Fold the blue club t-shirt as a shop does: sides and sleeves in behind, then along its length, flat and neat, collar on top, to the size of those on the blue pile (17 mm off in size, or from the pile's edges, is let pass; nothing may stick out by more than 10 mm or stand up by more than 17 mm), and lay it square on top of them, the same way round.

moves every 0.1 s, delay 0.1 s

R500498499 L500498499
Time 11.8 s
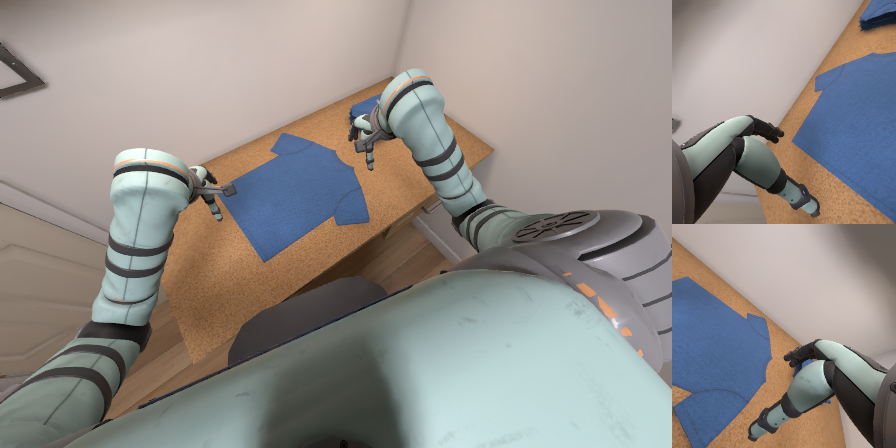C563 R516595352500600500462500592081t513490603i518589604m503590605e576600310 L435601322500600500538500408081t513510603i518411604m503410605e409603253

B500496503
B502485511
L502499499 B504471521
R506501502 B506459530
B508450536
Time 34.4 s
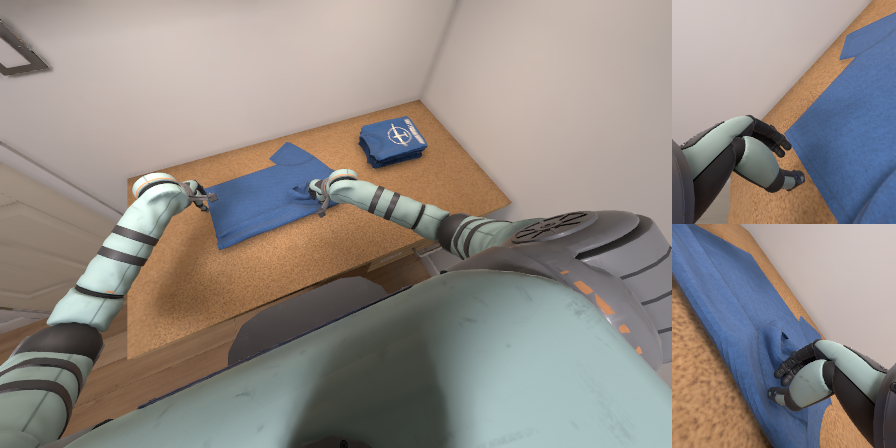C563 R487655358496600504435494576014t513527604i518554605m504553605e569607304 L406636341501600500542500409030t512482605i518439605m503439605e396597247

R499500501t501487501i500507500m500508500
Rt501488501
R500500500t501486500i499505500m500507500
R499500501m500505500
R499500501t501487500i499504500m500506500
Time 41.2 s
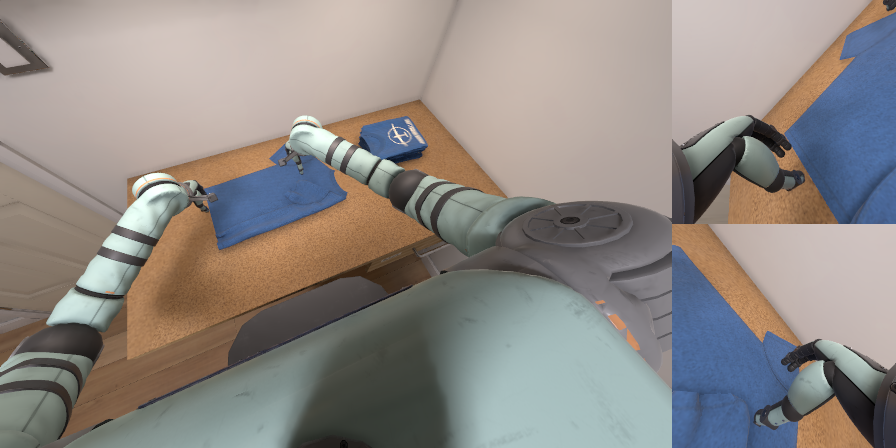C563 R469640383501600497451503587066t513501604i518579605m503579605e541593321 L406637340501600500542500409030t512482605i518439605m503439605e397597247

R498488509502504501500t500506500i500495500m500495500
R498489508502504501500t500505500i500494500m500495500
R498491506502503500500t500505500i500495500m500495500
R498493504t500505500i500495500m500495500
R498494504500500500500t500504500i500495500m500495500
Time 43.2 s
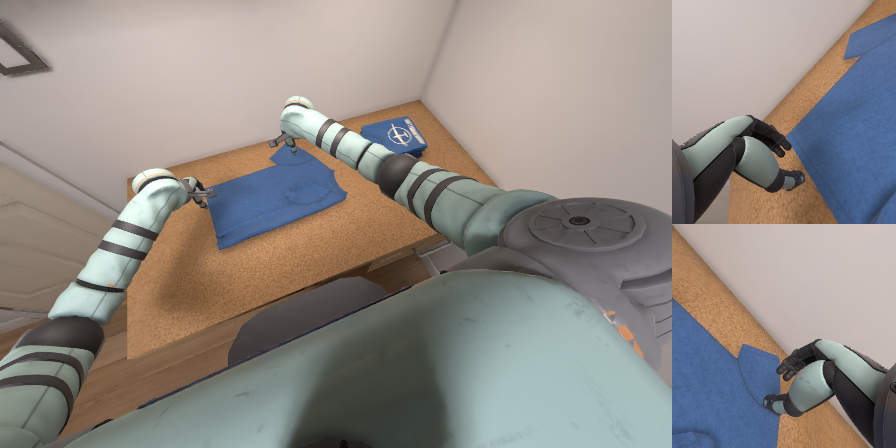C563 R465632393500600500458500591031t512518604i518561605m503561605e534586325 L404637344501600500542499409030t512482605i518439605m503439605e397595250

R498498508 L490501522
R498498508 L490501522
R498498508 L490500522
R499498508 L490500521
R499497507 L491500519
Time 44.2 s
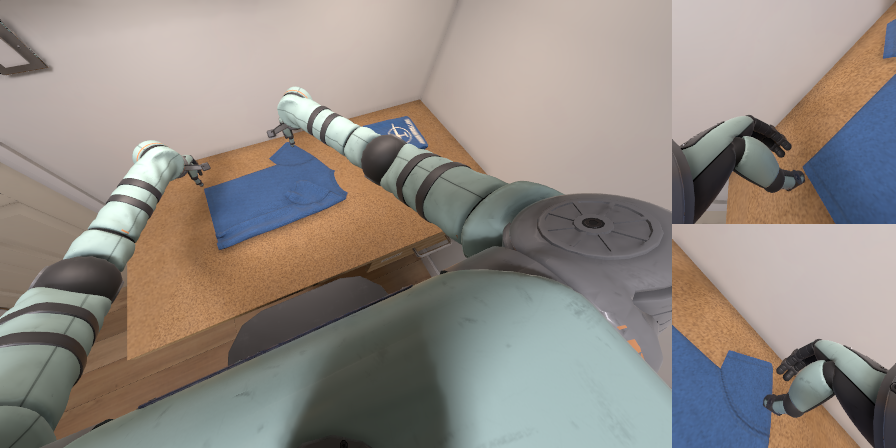C563 R463633401500600500458500591031t512518604i518561605m503561605e525577327 L394639365500600500542499409030t512482605i518439605m503439605e405585270

L501498499
hold
hold
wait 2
R502497497
hold
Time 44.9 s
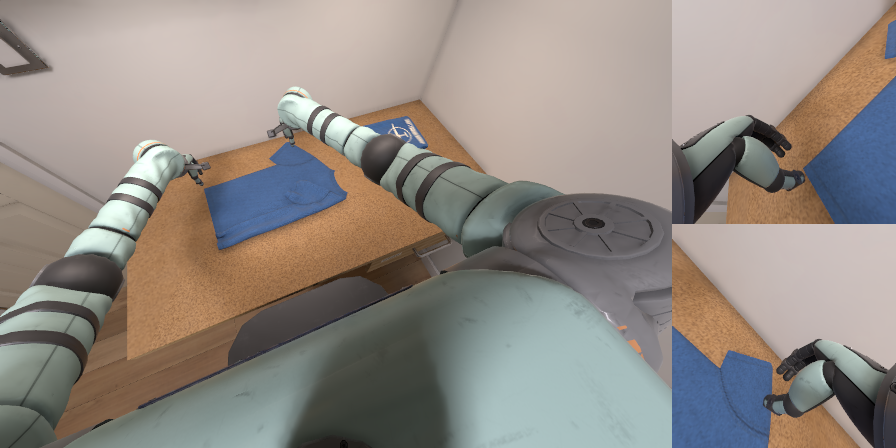C563 R463633401500600500458500591031t512518604i518561605m503561605e524577327 L394639366500600500542500409030t512482605i518439605m503439605e405584271

hold
hold
L501497499
Re500501503 Le498501502
R501497498e503506504 Le496505501
Re503511504 Le496509501
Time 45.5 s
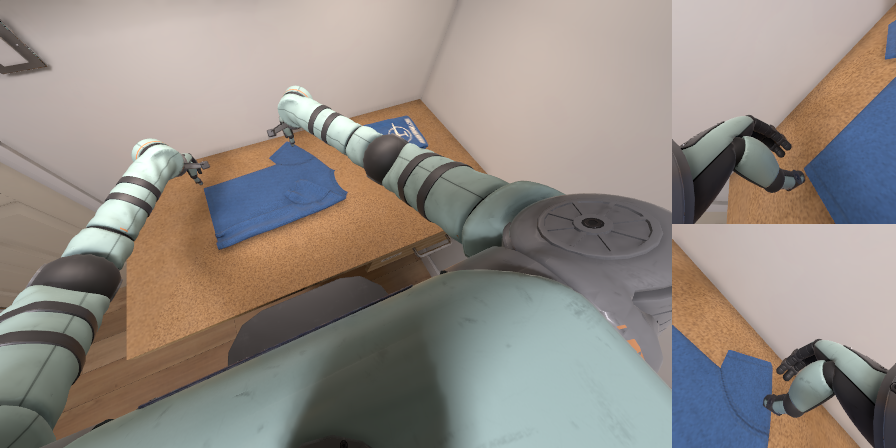C563 R464631401500600500458500591031t512518604i518561605m503561605e526576328 L394638365500600500542500409030t512482605i518439605m503439605e404583271

Re504513505 L500497499e495511501
R501497499e505515506 Le493514501
Re504518507 Le493516501
Re504519507 L501496499e492517502
R501496499e504519508 Le492517503
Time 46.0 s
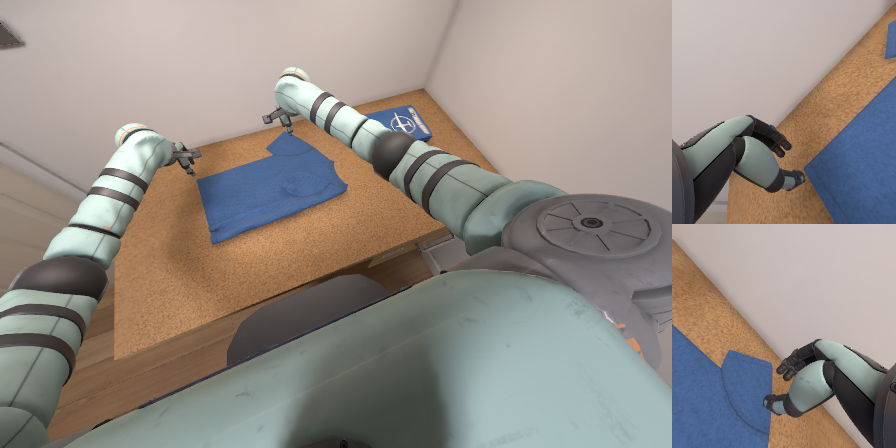C565 R465623398500600500458500591031t512518604i518561605m503561605e531577328 L395629363500600500542500409030t512482605i518439605m503439605e402582267

Re503519508 L501497499500499500500e492517503
Re502519508 Le492517504
Re501519508 Le493517505
Re500519508 Le493517505
R501498499e499519508 L500498499e493517506
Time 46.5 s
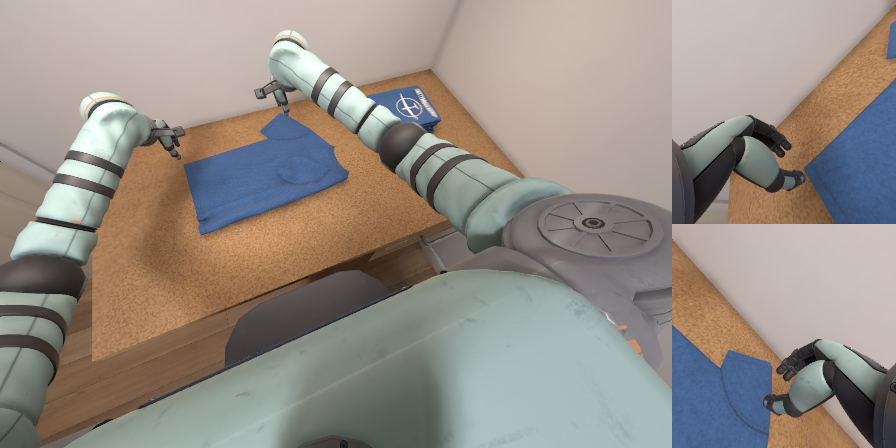C567 R467610394500600500458500591031t512518604i518561605m503561605e535576327 L397617358500600500542500409030t512482605i518439605m503439605e399580263

Re499518509 Le494517506
Re498516508 Le494516506
Re498514507 Le495513506
R501499499e498511506 L501498499e497510506
Re497508505 L501499499e498508505
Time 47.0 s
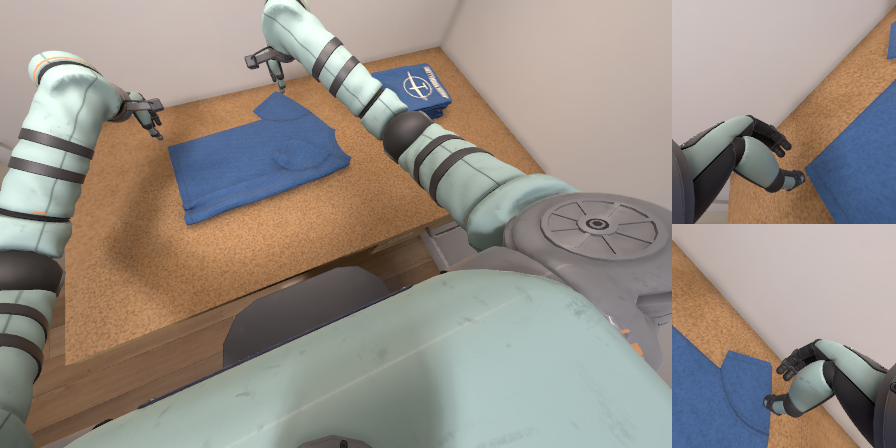C569 R469599389500600500458500591031t512518604i518561605m503561605e538576326 L399606353500600500542500409030t512482605i518439605m503439605e397579260

R501499498 L500499499e499506504
R500500498 Le500503503
L501499499
hold
hold
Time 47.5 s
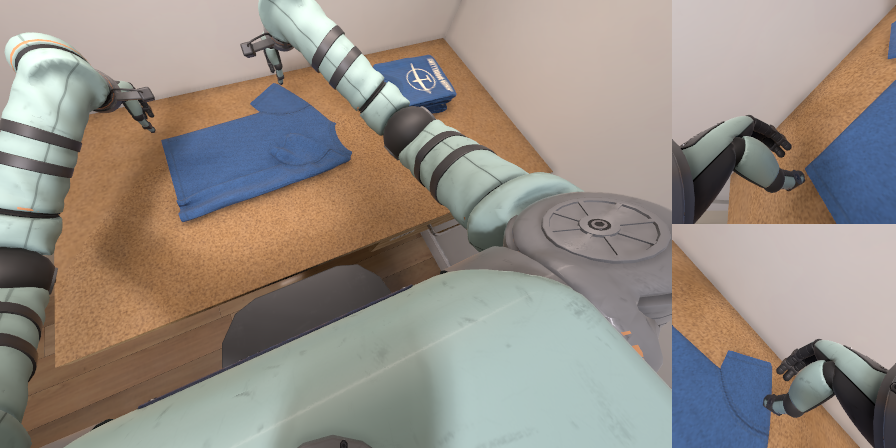C570 R470596387500600500458499591031t512518604i518561605m503561605e538576326 L400602352500600500542500409030t512482605i518439605m503439605e396578260

hold
R501498499 L501498499
R501497499e498504504 Le499505504
Re497510506 Le496510506
Re496514508 Le495513507
Re496513509 Le495513508
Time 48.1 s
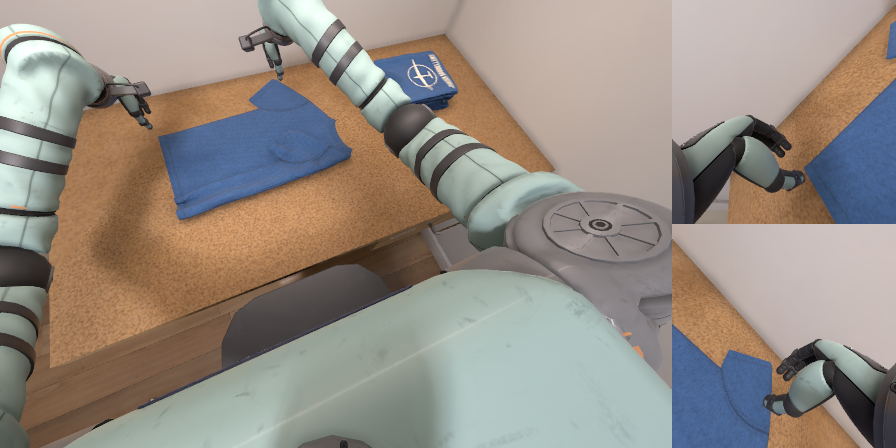C570 R470593386500600500458500591031t512518604i518561605m503561605e538575326 L401600351500600500542500409030t512482605i518439605m503439605e396578260

R501499499e496513508 L500498499e496513508
Re496511507 Le497511507
R501498498 L501498499
hold
hold
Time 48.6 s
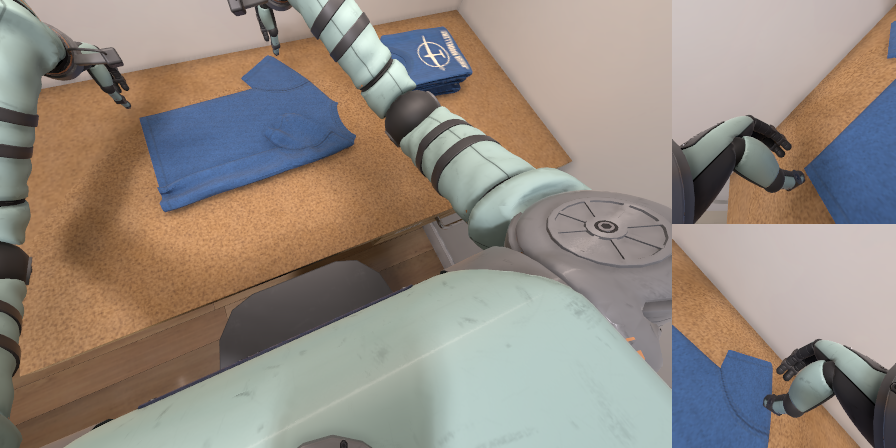C572 R472585381500600500458500591031t512518604i518561605m503561605e539573325 L403591347500600500542500409030t512482605i518439605m503439605e395575258

hold
hold
hold
R500500502 L501500499
R500500504 L501501499
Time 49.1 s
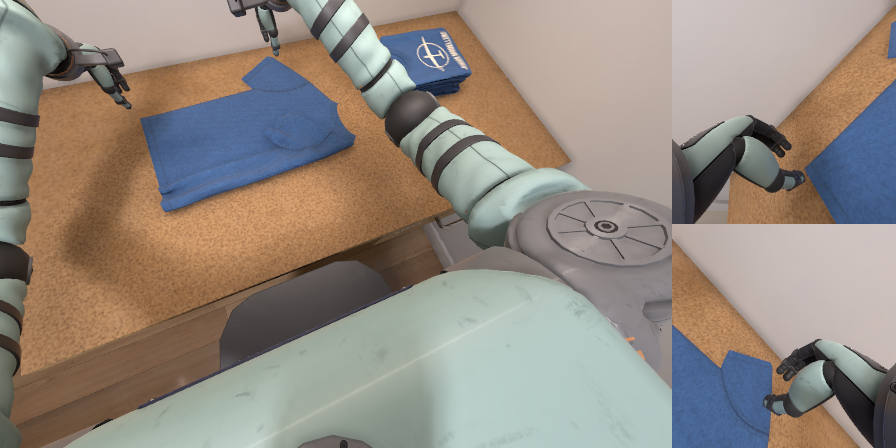C572 R472585382500600500458500591031t512518604i518561605m503561605e539573325 L402591347500600500542500409030t512482605i518439605m503439605e395575259

R498501508500499500500 L501503499
R497503512500498500500 L501505499
R496506516500497500500 L500507499
R495507518500497501500 L500508499
R495509518501497501500 L501510499
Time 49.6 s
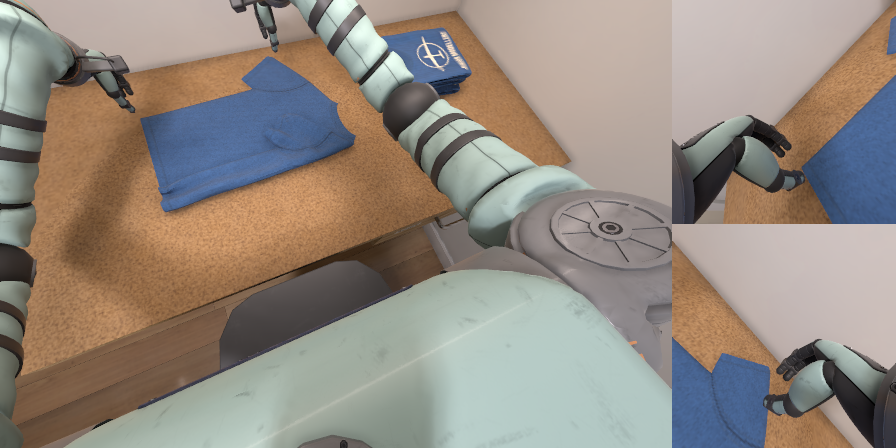C572 R470587388500600500456500590031t512518604i518561605m503561605e537570326 L402594347500600500542500409030t512482605i518439605m503439605e395576258

R495511517501496500500 L501510499
R496513515501496500500 L500510499
R497514513501497501500 L500510499
R497516511501497501500 L500510499
R498518509501496500500e490497500 L501510499
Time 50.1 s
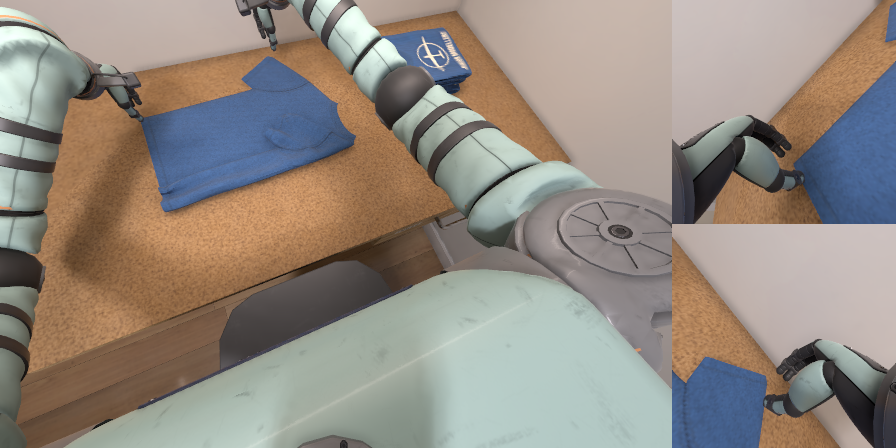C572 R467594398500600500450500587031t512518604i518561605m503561605e532565327 L402601347500600500542500409030t512482605i518439605m503439605e396579256

R499519506500496500500 L500510499
R499518504500497501500 L500509499
R500515501501498501500 L500506499
R502513498501498500500 L501505499
R502508498 L501503499
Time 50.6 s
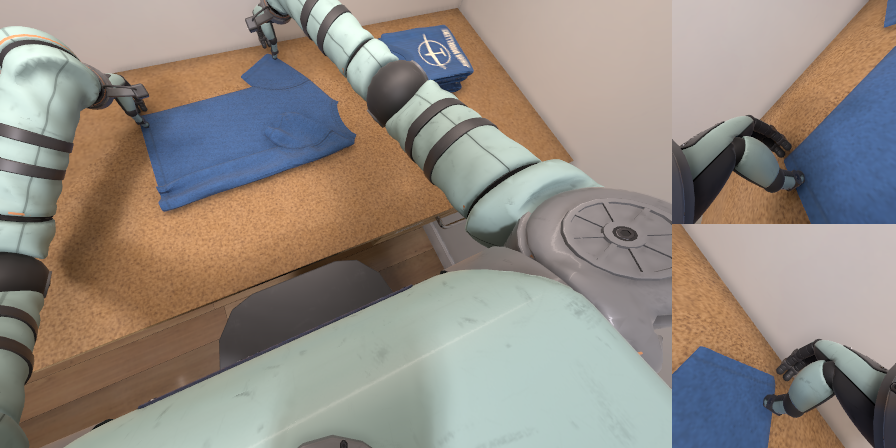C573 R466604401499600501445499583031t512518604i518561605m503561605e529563326 L402606346500600500542500409030t512482605i518439605m503439605e397581255

R501505498500499500500 L501501499
L501500499
hold
hold
hold
hold
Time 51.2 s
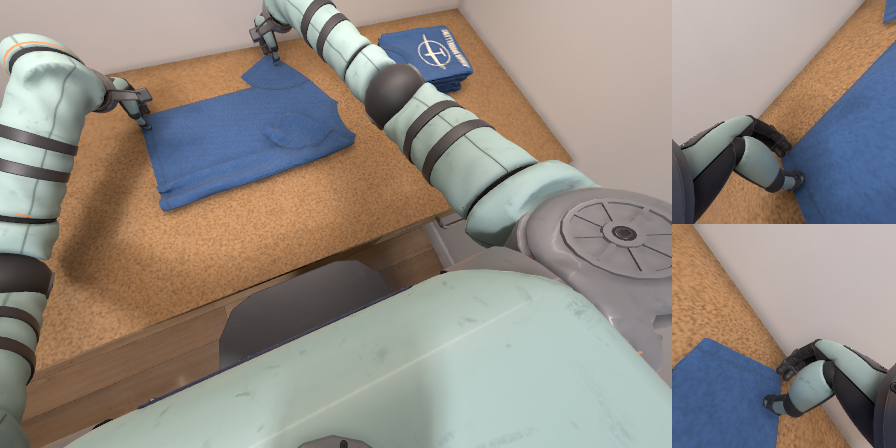C572 R466607401499600501443499582031t512518604i518561605m503561605e528564326 L402607347500600500542500409030t512482605i518439605m503439605e397582255

R501499498 L501499498
R501500496 L501501497
R501500495
R501500497 L501500498
L501501499
R501501498 Lt500502500
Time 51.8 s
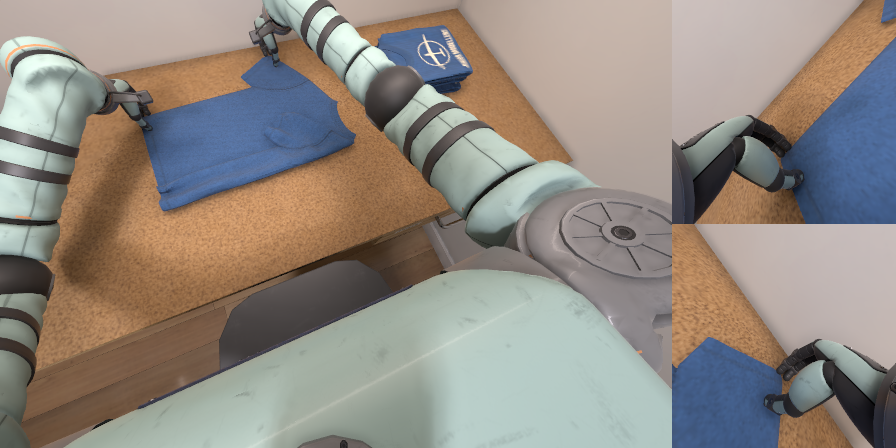C572 R466608401499600501443499582030t512518604i518561605m503561605e528565326 L402608346500600500542500409029t513481604i518439605m503439605e397582254

Rt501499501 L501501499t500503500
Rt501498501
Rt501504499i500496499m500498499 L501502499t501497500i500502500m500502500
R501501497t502514497i500490498m500494499 L501502498t501488498i500508499m501505499
R502501496t503526491i499483495m500491497 Lt502476492i500516495m501509497
R502500497t505535484i499477491m500487496 L501501498t504465484i499523491m501513495
R502500498t504527486i499482492m500489496 L501500498t504470485i499519492m500512496
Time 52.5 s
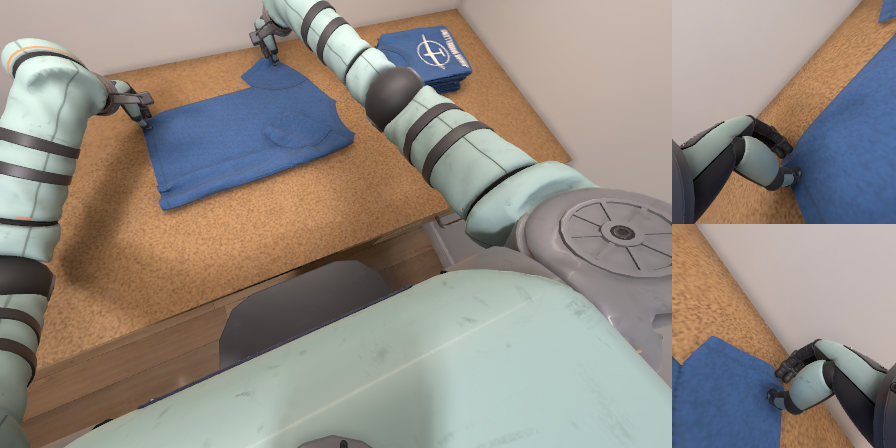C572 R466608400499600501443499582011t513530602i517551603m503556604e529565326 L402608346500600500542500409014t513472602i518447604m504444604e397582254

R502499497t503520489i500484494m500492498 L501499497t503479489
R503499496t504522488i502483493m501495499 L501500497t504478488i500517493m500507499
R503500497i503482493m501495499 L501501497t504478487i500519492m500507498
R503500497t505524486i502480491m501493498 L502501497t504476486i500521491m500509497
R503501497t505523487 L502501497
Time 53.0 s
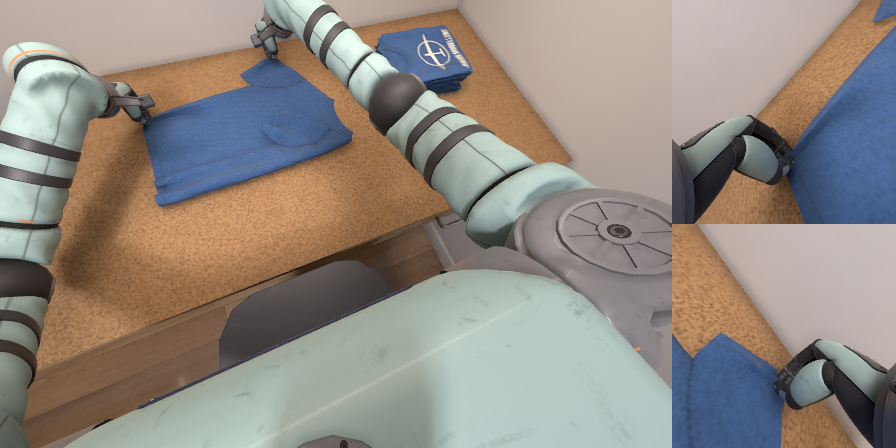C572 R467608400499600501443498582000t512537600i514549603m504547602e530567325 L403608345500600500542500409000t514462600i518450603m504451603e396583253

Rt505525485i502478490m500492497 L502502497t503475485i497522490m501508497
R502502497t504526484i500477489m500492496 L502502497m501508497
R502502496 L502502497t504474484i498523489
R502502496i499476489m500493497 L502503497i497524488m500509496
R502501497t503527483 Lt503473483
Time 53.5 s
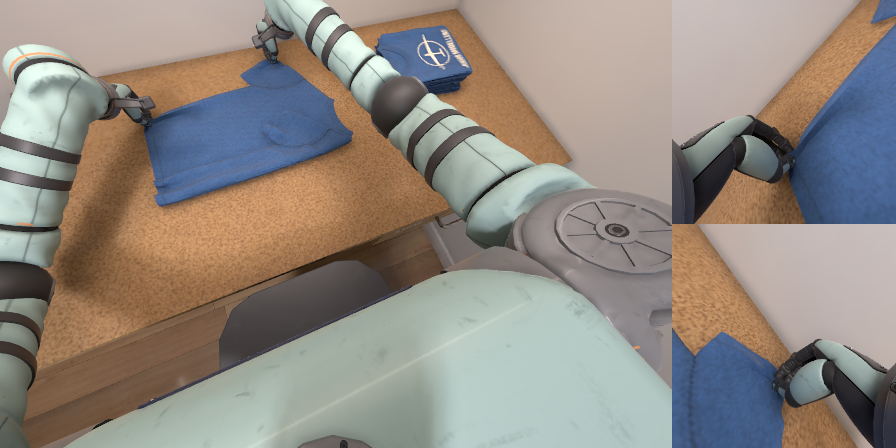C572 R467608399499600501443498582000t514538601i517549604m504544602e532568326 L403608344500600501542501409000t514462601i519450604m504454603e396583253

Ri499476488m500492496 L501502497
R502502498t504528482i499475487 Lm501509496
hold
L501502499
Lt503472482i497525488
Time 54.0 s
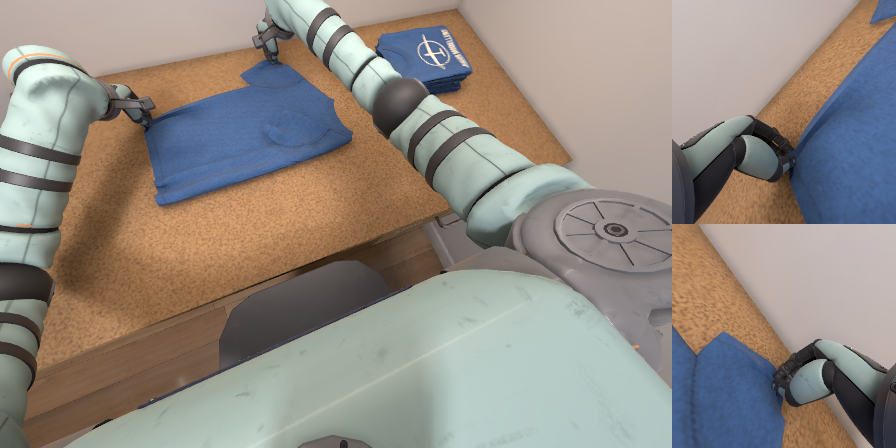C572 R467608399499600501443498582000t514538601i517549605m504543602e532569325 L403608344500600500542501409000t515462601i519450605m504455603e396583252

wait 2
Li497525487m500510495
hold
R502499497 L501501498t503471481
R503495496 L501498498
R503488494501501500500t504528482 L501496498501500500500
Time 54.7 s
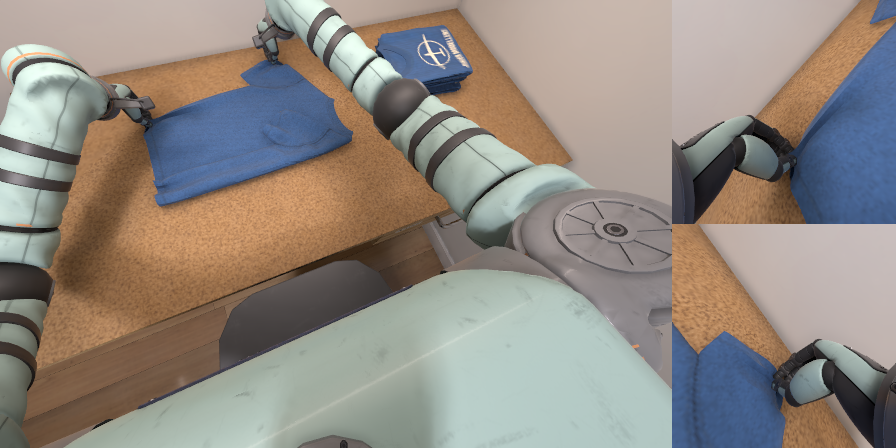C572 R468608398499600501443498582000t514538601i517548605m504543602e533569325 L404608344500600500542500409000t515462602i519451605m506455604e396583252

R504482491502502501500 L502494497502500501500
R506477487503502502500t504529482 L502492496502500501500i497525487
R508475484503502502500m500493497 L503491495503500502500
R509474482503502501500 L503491495504500502500
R509473480504502502500i499474486 L503492495505500502500t503470481
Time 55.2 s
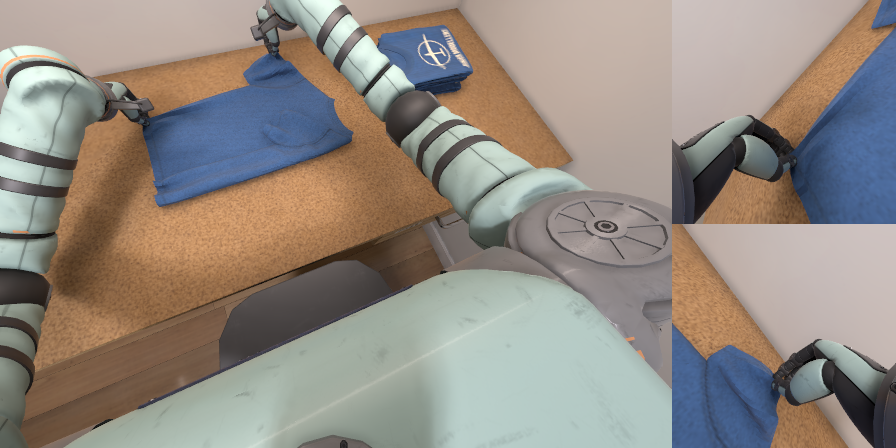C572 R471597392497600506446493584000t514538602i517549605m503542602e540574325 L404605342497600505542505409000t515463602i519451605m506456604e395584250

R509475478504503502500t504529481i498473486m501493496 L502493494505500502500
R510478478504503502500 L502493494505500502500
R510481478504503502500 L503494494505500502500
R509484479504503502500t503530481 L503495494504500502500i497526486
R509488480504503502500t503531480 L503495495504500502500
